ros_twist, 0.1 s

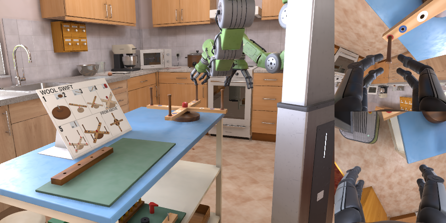R 454 -265 978, 1 3 -100, 97 23 2, 126, tips 18 -74 147, 18 74 147, -18 74 147, -18 -74 147. L 684 -161 996, 58 -13 -81, 18 98 -2, 31, tips 18 23 146, 18 -23 146, -18 -23 146, -18 24 147. Base. Camera -626 1009 1209, 80 -56 -22, -58 -81 -3

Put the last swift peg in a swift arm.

right_twist: {linear: {x: 0.000, y: 0.000, z: 0.000}, angular: {x: 0.00, y: 0.00, z: 0.00}}
right_gripper: {position: 0.126}
right_thumb: {thumb_x: 0.000, thumb_y: 0.000, thumb_z: 0.000}
right_index: {index_x: 0.000, index_y: 0.000, index_z: 0.000}
right_middle: {middle_x: 0.000, middle_y: 0.000, middle_z: 0.000}
right_ring: {ring_x: 0.000, ring_y: 0.000, ring_z: 0.000}
left_twist: {linear: {x: -0.132, y: 0.071, z: 0.102}, angular: {x: 0.00, y: 0.00, z: 0.00}}
left_gripper: {position: 0.031}
left_thumb: {thumb_x: 0.000, thumb_y: 0.000, thumb_z: 0.000}
left_index: {index_x: 0.000, index_y: 0.000, index_z: 0.000}
left_middle: {middle_x: 0.000, middle_y: 0.000, middle_z: 0.000}
left_ring: {ring_x: 0.000, ring_y: 0.000, ring_z: 0.000}
cmd_vel: {linear: {x: 0.000, y: 0.000}, angular: {z: 0.00}}
